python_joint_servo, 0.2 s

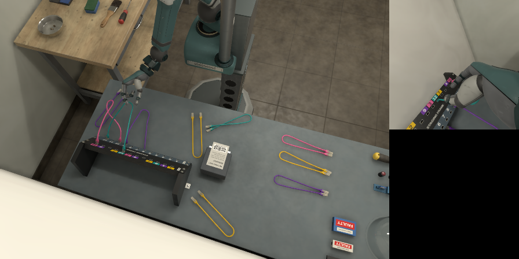R joints -66 17 136 -44 76, 251 521 1102, -25 89 -39, 96 26 -1, 12, tips 15 28 124, 16 65 125, 6 43 75. Torso joints 674. Base. Camera -213 934 2090, 16 -34 -93, -95 -30 -5
arm.servo_j([-1.154, 0.298, 2.369, -0.768, 1.329])
arm.gripper.move(0.012)
arm.move_thumb(0.015, 0.028, 0.124)
arm.move_index(0.016, 0.065, 0.125)
arm.move_middle(0.006, 0.043, 0.075)
torso.move(0.674)
base.move(0.000, 0.000, 0.000)

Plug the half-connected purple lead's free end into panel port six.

arm.servo_j([-1.268, 0.379, 2.258, -0.738, 1.329])
arm.move_thumb(0.015, 0.027, 0.124)
arm.move_index(0.015, 0.065, 0.126)
